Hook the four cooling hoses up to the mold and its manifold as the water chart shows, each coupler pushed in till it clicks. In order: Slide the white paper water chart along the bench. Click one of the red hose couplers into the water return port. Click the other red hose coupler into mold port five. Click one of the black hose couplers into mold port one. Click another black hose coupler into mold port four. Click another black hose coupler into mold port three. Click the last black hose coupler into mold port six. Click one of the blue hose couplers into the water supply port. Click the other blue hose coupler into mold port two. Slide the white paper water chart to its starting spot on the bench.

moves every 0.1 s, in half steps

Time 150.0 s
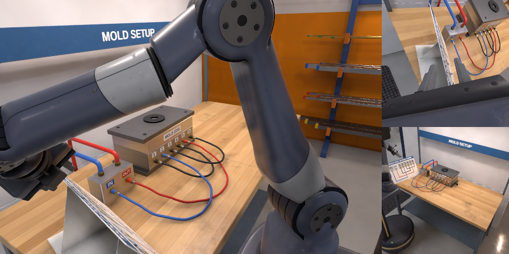C524 R429577363488570570560449561040e513503340

hold
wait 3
R502500504
hold
hold
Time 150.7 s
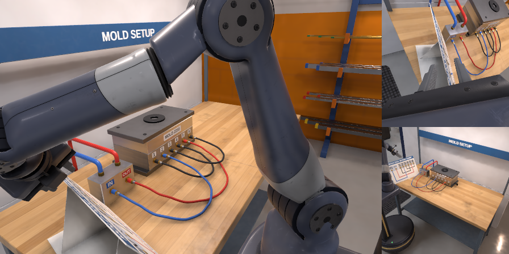C524 R429577363488570570560449562040e513503340

R503498503
hold
R505502504
R513518506
R522534511500500500494
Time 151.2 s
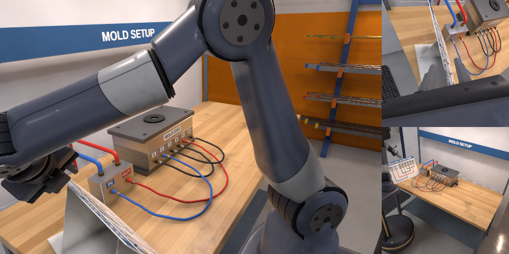C524 R430579363488570570560449562040e513503340

R522536514
R517532514
R512522510
R509514508
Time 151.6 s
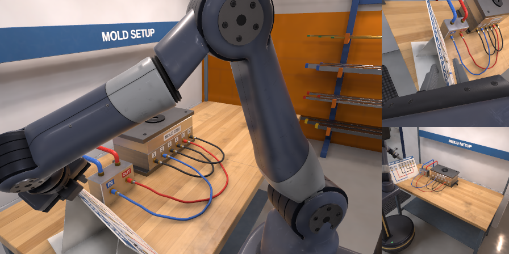C524 R434586366488570570560449562034e513503341

hold
R503502503
R502500501500498500466
hold
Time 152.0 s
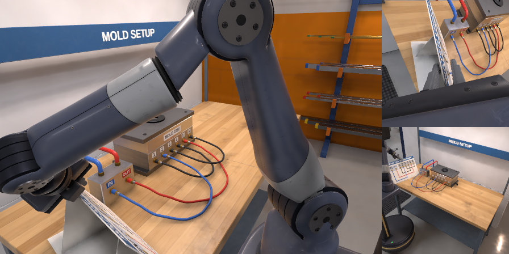C524 R434587366487570570560449562020e513503341

R503498503500500500500
hold
hold
hold
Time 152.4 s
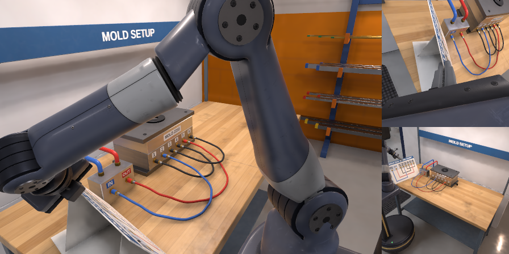C524 R434587366488570570560449562002e513503341

hold
hold
hold
R503496500
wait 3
R507484492
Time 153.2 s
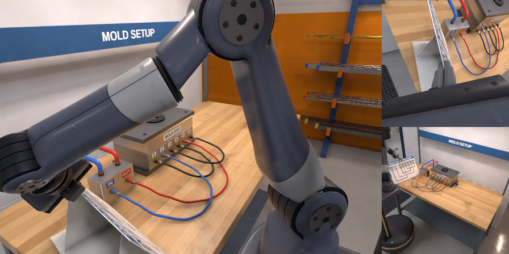C524 R434587366487570570560449562002e513503341

R510472485
R511458481500502500500
R511450481
R512438486501504498500
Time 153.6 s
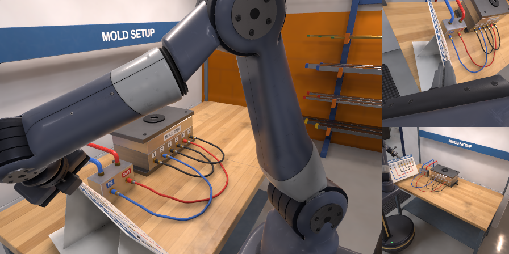C524 R436579362488571570560449562002e517501341

R512436492503508500500
R517446493502516501500
R522462496502524501500
R527478499502532501500
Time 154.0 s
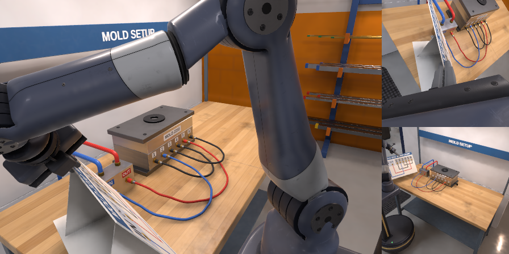C524 R439568360497571571567449554002e519500341

R527490502503534500500
R526494509501534498500
R527494518500532500500
R529496525502532501500
